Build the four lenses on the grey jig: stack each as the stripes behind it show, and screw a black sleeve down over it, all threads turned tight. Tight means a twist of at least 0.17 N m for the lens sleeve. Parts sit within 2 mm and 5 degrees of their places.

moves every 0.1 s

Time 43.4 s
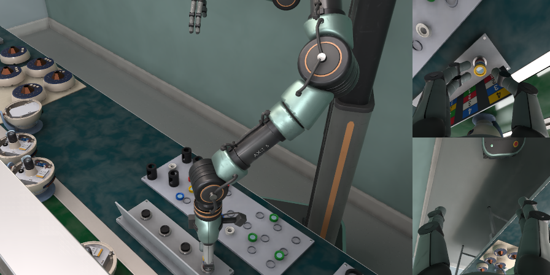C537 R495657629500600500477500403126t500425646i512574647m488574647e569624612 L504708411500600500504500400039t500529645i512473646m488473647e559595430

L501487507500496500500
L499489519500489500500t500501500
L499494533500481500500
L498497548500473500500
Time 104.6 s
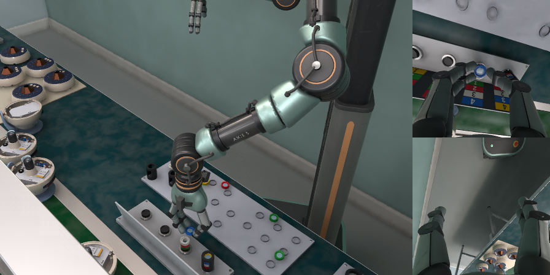C537 R495657629500600500477500403126t500425646i512574647m488574647e569624612 L492706428501600500584499446016t500517645i512484647m488484646e557602436

L493501490
hold
hold
hold
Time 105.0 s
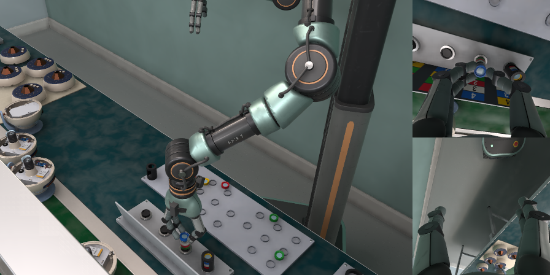C537 R496657629500600500477500403126t500425646i512574647m488574647e569624612 L490707425501600500584499446016t500517645i512484647m488484646e554602437

hold
L501500500503500499500
L501501500507500497500
L501502499508500496500
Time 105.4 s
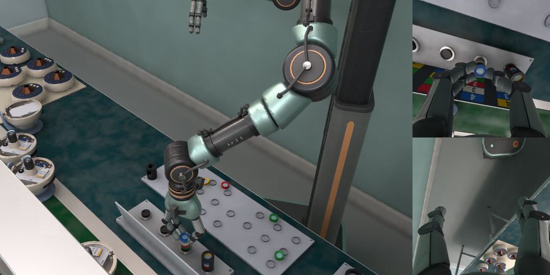C537 R496657629500600500477500403126t500425646i512574647m488574647e569624612 L490707425502600504584500446016t500517645i512484647m488484646e552603437

L501503500508500496500
L501504501505500497500
L500504502
L501502502
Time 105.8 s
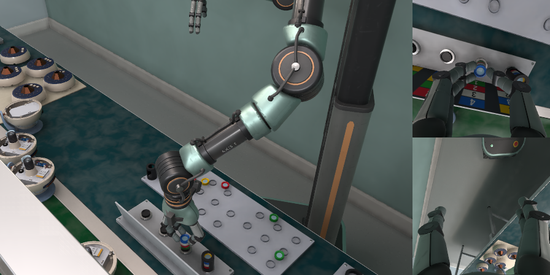C537 R495657629500600500477500403126t500425646i512574647m488574647e569624612 L490709426507599512584501446016t500517645i512484647m488484646e547604439

L502500500
hold
L501500500
hold
hold
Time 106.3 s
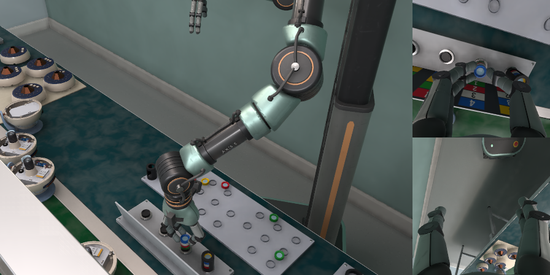C537 R496657629500600500477500403126t500425646i512574647m488574647e569624612 L490710426507599512584501446016t500517645i512484647m488484646e547604440

hold
hold
L501500500500499500500
L501500500500498500500t500499500i500501500m500501500
L501500501500498500500t500501500i500499500m500499500
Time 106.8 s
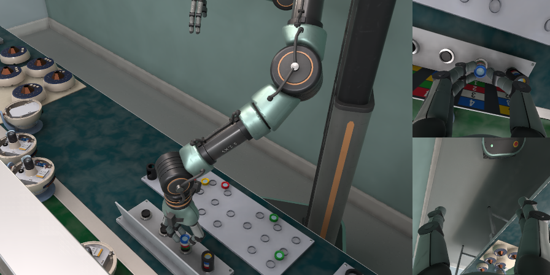C537 R496657629500600500477500403126t500425646i512574647m488574647e569624612 L490710425506599512585501447016t500517645i512484647m488484646e547604440

L501499501t500502500i500498500m500498500
Lt500503500i500496500m500497500
L501498500t500504500i500495500m500496500
L501495500499500501500t500509500i500490500m500490500
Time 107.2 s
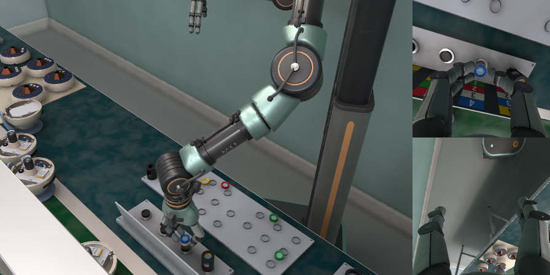C537 R495657629500600500477500403126t500425646i512574647m488574647e569624612 L490710425506599512585501448024t500521646i512480647m488480646e547604440

L501492502498499501500t500511500i500489500m500489500
L500490510498493501500
L498490521498485501500
L496493535498473501500
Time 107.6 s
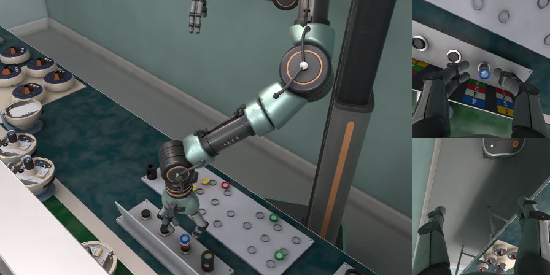C537 R496657629500600500477500403126t500425646i512574647m488574647e569624612 L489706431504600509592500461043t500531646i512470647m488471646e551603437

L494496547498465501500
L492498554499459500500
L492499556499457500500
L491499558498455500500
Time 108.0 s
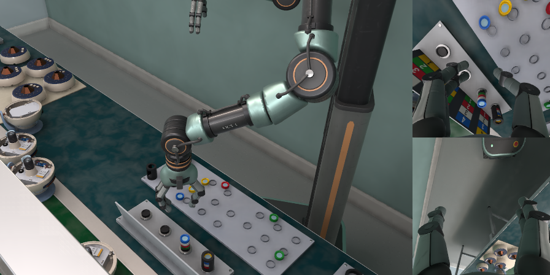C537 R496657629500600500477500403126t500425646i512574647m488574647e569624612 L485706453498600507598500518044t500531646i512470647m488470646e556609444

L491499560498453499500
L491499563499451499500
L491501562499452499500
L492503555499457499500
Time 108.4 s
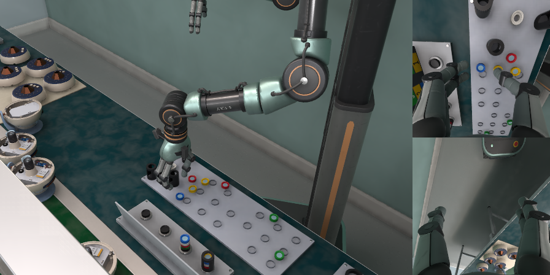C537 R496657629500600500477500403126t500425646i512574647m488574647e569624612 L481706478496600503565500576044t500531646i512470647m488470646e557619461

L493504542499467498500
L497504524499481498500
L499502510499491498500
L500500502499498498500
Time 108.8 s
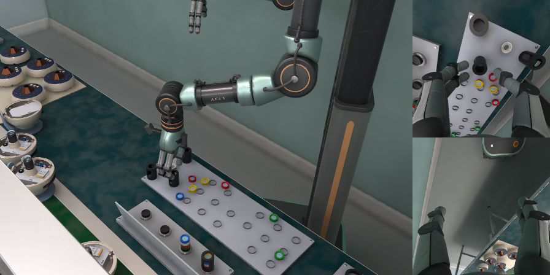C537 R495657629500600500477500403126t500425646i512574647m488574647e569624612 L479708487498600501545500590044t500531646i512470647m488470646e555623474

L501499499499500498500
hold
hold
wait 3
L501500499
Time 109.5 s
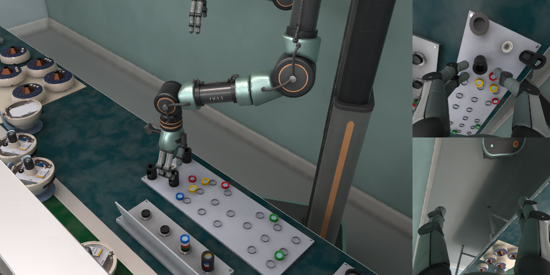C537 R496657629500600500477500403126t500425646i512574647m488574647e569624612 L479708487500600500545500589044t500531646i512470647m488470646e554623474

hold
L501499499
hold
hold
L501505500t500497500i500503500m500502500
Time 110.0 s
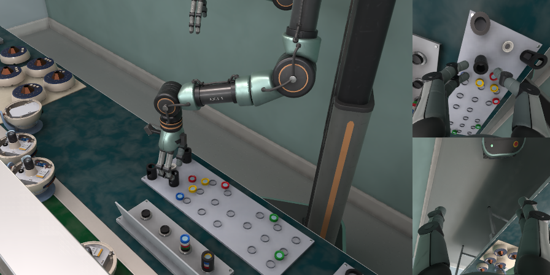C537 R496657629500600500477500403126t500425646i512574647m488574647e569624612 L479708487500600500545500589044t500531646i512470647m488470646e554623474

L501510501t500489500i500511500m500510500
L500510501t500488500i500512500m500512500
L500506500t500498500i500502500m500501500
Lt500494498i500505498m500505499
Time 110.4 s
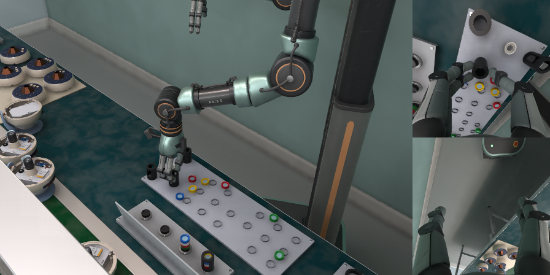C537 R496657629500600500477500403126t500425646i512574647m488574647e569624612 L479712487500600500545500589025t500522646i512479647m488479646e552623475

Lt500499500i500501500m500501500
Lt500492498i500506499m500506499
Lt500490497i500509498m500508498
Lt500487495i500511496m500509497
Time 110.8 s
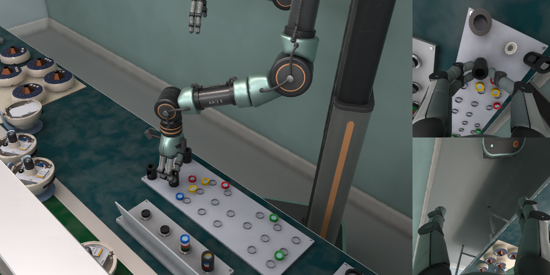C537 R496657629500600500477500403126t500425646i512574647m488574647e569624612 L479712487500600500545500589022t500520645i512480646m488480646e552623475

L501499499500499500500i500510497
L502495492500493500500t500488496i500510497
L504489481500484500500m500509497
L507478463500469500500
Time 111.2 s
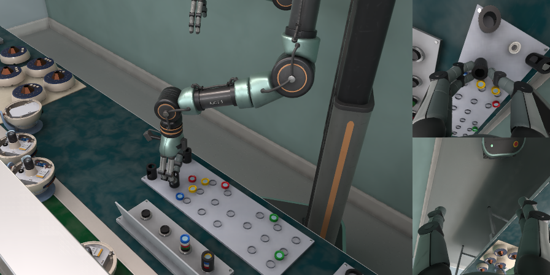C537 R495657629500600500477500403126t500425646i512574647m488574647e569624612 L480710483500600500535500594021t500519645i512481646m488481646e553622472

L509469447500456500500
L511466438500449500500
L511468436500446500500
L511476435500444500500
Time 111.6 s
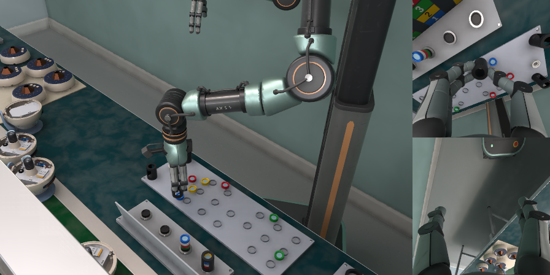C537 R496657629500600500477500403126t500425646i512574647m488574647e569624612 L484697459500600500468500595021t500519645i512481646m488481646e558611447

L511486437501444500500
L511499439500446500500
L510507443500450500500
L508510456500462500500
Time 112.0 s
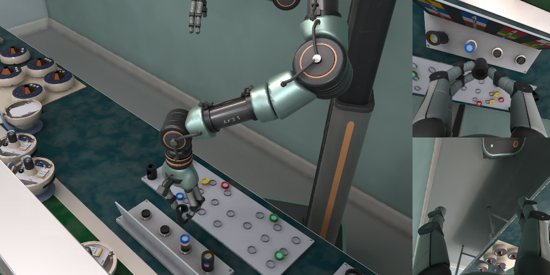C537 R496657629500600500477500403126t500425646i512574647m488574647e569624612 L488696433500600501411500545021t500519645i512481646m488481646e557596431

L506509472499476500500
L503505488499488500500
L502502497
hold
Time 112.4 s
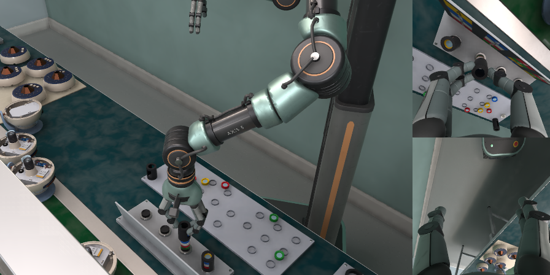C537 R495657629500600500477500403126t500425646i512574647m488574647e569624612 L490699426500600500403500523021t500519645i512481646m488481646e556596431

hold
hold
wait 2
L501498502
hold
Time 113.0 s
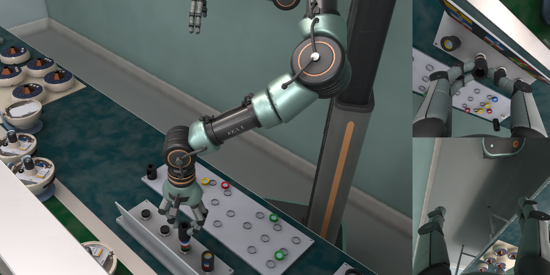C537 R495657629500600500477500403126t500425646i512574647m488574647e569624612 L490699426500600500403500524021t500519645i512481646m488481646e556596431

hold
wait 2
L501500501
L501502501
L502504501
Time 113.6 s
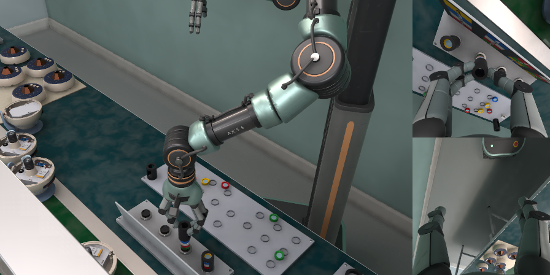C537 R496657629500600500477500403126t500425646i512574647m488574647e569624612 L490699426500600500403500524021t500519645i512481646m488481646e556597431

L501504501
L501504501
L501504501
L501505501
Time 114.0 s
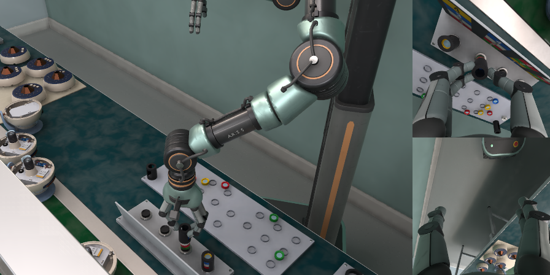C537 R495657629500600500477500403126t500425646i512574647m488574647e569624612 L490702426500600500403500524021t500519645i512481646m488481646e556598433

L501504501
L501504501
L501504500
L501504501
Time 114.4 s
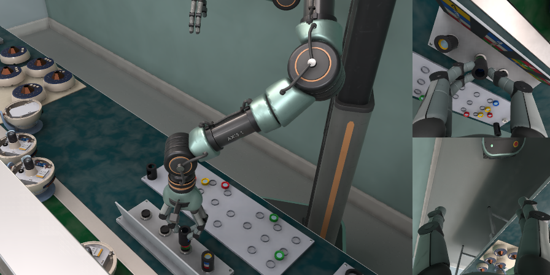C537 R496657629500600500477500403126t500425646i512574647m488574647e569624612 L490704426500600500403500524021t500519645i512481646m488481646e555600435

L501504501
L501504501
L501504501
L501505500
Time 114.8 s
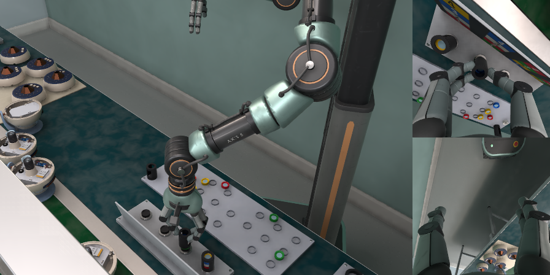C537 R496657629500600500477500403126t500425646i512574647m488574647e569624612 L490706427500600500403500524021t500519645i512481646m488481646e554602436

L501505500
L501504501
L501504501i500511497m500508498
L501504501
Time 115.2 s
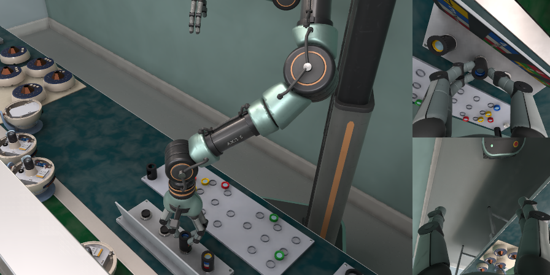C537 R495657629500600500477500403126t500425646i512574647m488574647e569624612 L490709426500600500403500524021t500519645i512481646m488481646e554604438

L501503501
L501498501
L501498501
hold
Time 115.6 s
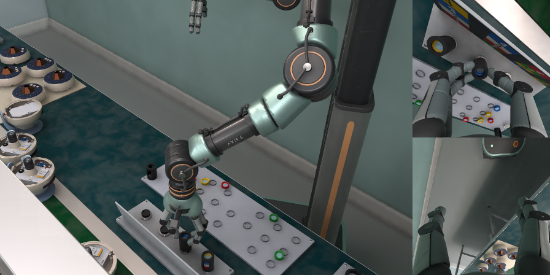C537 R496657629500600500477500403126t500425646i512574647m488574647e569624612 L490709426500600500403500524021t500519645i512481646m488481646e553604438

hold
hold
hold
L501499501500514500500
L501499502500529500500
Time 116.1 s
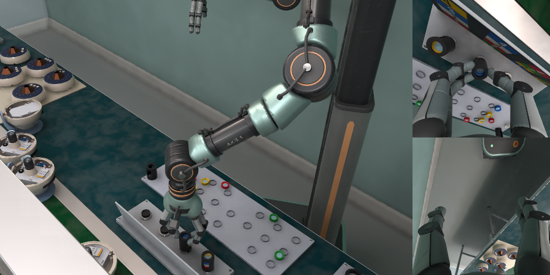C537 R496657629500600500477500403126t500425646i512574647m488574647e569624612 L490709426500600500405500530021t500519645i512481646m488481646e553604438

L502499502500544500500
L502499502500553501500
L502500502501558501500
L503499501500560500500
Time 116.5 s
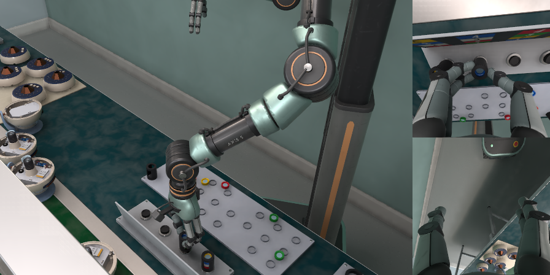C537 R495657629500600500477500403126t500425646i512574647m488574647e569624612 L490709427500600500448500585021t500519645i512481647m488481646e554604438

L503499501500559500500
L503500501500559500500
L503500500500560500500
L503499500500560500500
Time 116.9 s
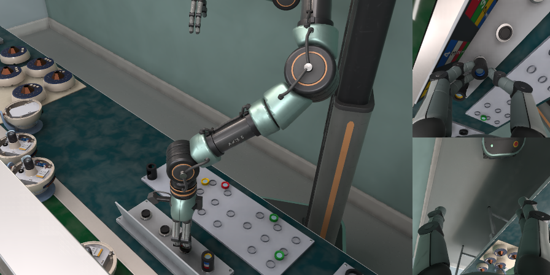C537 R495657629500600500477500403126t500425646i512574647m488574647e569624612 L490709427500600500528500596021t500519645i512481647m488481646e554604438

L502499499500559500500
L502499499500560500500
L502499499500558500500
L502500499500559500500
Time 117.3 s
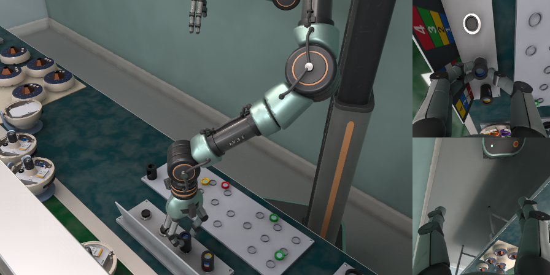C537 R496657629500600500477500403126t500425646i512574647m488574647e569624612 L491709426500600500590500543021t500519645i512481647m488481646e554603438

L501500499500560500500
L501499499500560500500
L500499499500560500500
L500500499500559500500
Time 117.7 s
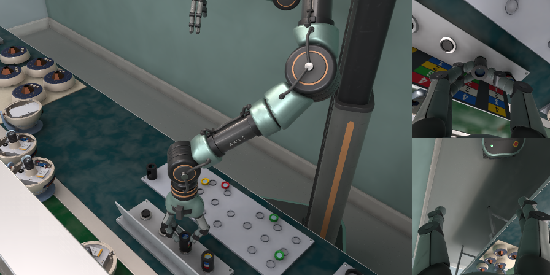C537 R496657629500600500477500403126t500425646i512574647m488574647e569624612 L491709426500600500592500460021t500519645i512481647m488481646e554603438

L500499499499559500500
L500499500499559500500
L499500500500558500500
L499500500500560500500
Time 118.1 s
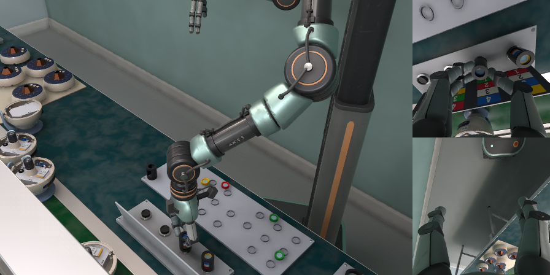C537 R496657629500600500477500403126t500425646i512574647m488574647e569624612 L490709426500600500533500405021t500519645i512481647m488481646e554603438

L499499500500560500500
L499499501499560500500
L499500501500559500500
L499499502500560500500
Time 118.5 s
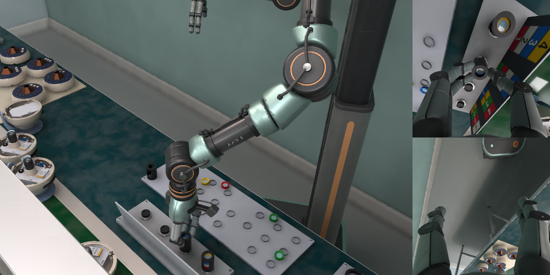C537 R496657629500600500477500403126t500425646i512574647m488574647e569624612 L490709426500600500451500413021t500519645i512481647m488481646e553604438

L500499502500560501500
L500499502500556501500
L500499501500535500500t500489496i500512496
L501499501500514500500
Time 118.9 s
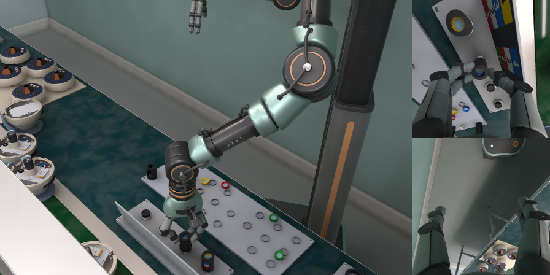C537 R496657629500600500477500403126t500425646i512574647m488574647e569624612 L490709426500600500406500467021t500519645i512481647m488481646e553604438

hold
hold
L501499500500498500500t500491497i500509497m500506499
L501499500500496500500t500497499i500503499m500502499
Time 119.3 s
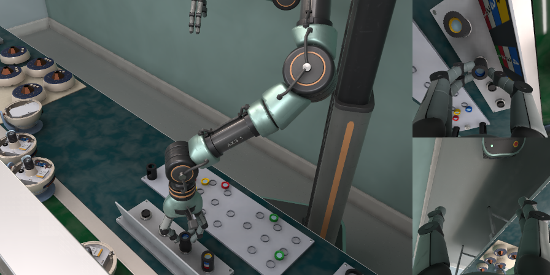C537 R496657629500600500477500403126t500425646i512574647m488574647e569624612 L490709426500600500405500469021t500519645i512481646m488481646e553604438

L502499500500490500500t500501500i500499500m500499500
L502499500499481501500t500502500i500498500m500498500
L502499500499465500500t500503500i500497500m500497500
L502499500500451500500t500504500i500496500m500496500
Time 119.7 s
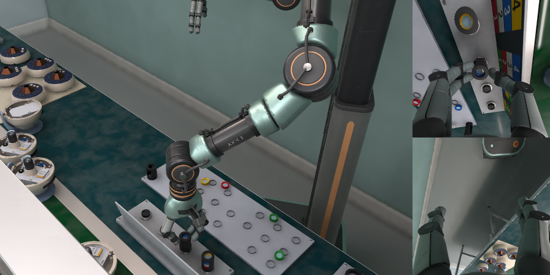C537 R495657629500600500477500403126t500425646i512574647m488574647e569624612 L490709426500600500417500444026t500522645i512479647m488478646e554604438

L502499500500443500500
L502499500500441500500i500497500m500499500
L502499501500441500500t500502500m500499500
L502499501500440500500
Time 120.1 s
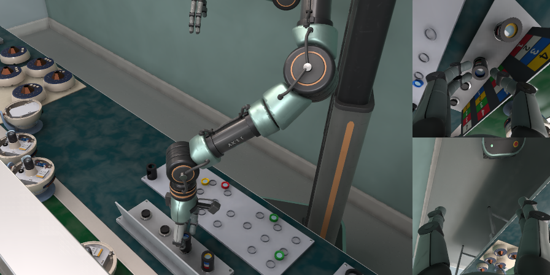C537 R496657629500600500477500403126t500425646i512574647m488574647e569624612 L490709426500600500485500401032t500525645i512475647m488476646e554604438

L502498501500442500500
L502498501500441500500
L502499501500442500500
L501499502500442500500
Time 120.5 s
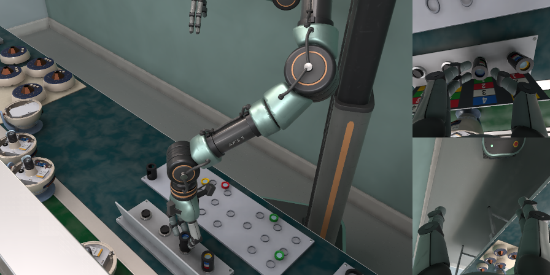C537 R496657629500600500477500403126t500425646i512574647m488574647e569624612 L491709426500600500563500422033t500526645i512475647m488475646e554603438

L501499502500442500500
L501498502499442500500
L501499502499440500500
L500499502500439500500
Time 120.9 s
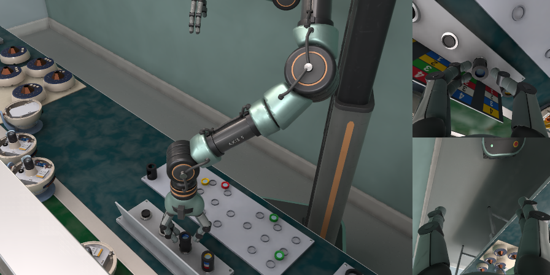C537 R495657629500600500477500403126t500425646i512574647m488574647e569624612 L491709426501600500600499495033t500526645i512475647m488475646e554604438

L500499501500439501500
L500498501500439500500
L501498501500440500500
L500498501500439500500
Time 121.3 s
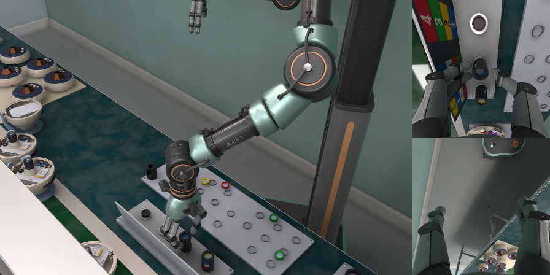C537 R496657629500600500477500403126t500425646i512574647m488574647e569624612 L490709427501600500568499573033t500526645i512475647m488475646e554604438

L500499501500439500500
L500499500500438500500
L500499500500438500500
L500499500499439500500
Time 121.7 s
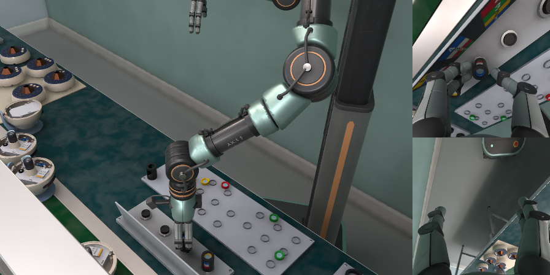C537 R495657629500600500477500403126t500425646i512574647m488574647e569624612 L490709427500600501488499599033t500526645i512475647m488475646e553604438

L500499500499438500500
L501499500500438500500
L501499499500438500500
L501499499500437500500
